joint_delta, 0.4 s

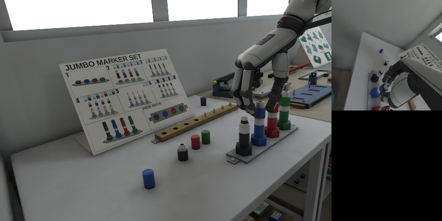R joints 4 -8 117 17 78 -112, 472 107 966, 0 0 -100, 32 95 0, 29, tips 21 41 177, 33 91 178, 9 92 178, -14 57 94, -30 56 84. Torso joints 376. Base. Camera 60 553 1167, 87 -37 -32, -42 -90 -10

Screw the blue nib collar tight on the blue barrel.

R500500500500500502490t500506500i500495501m500493500r500500499l500500500 B500500500
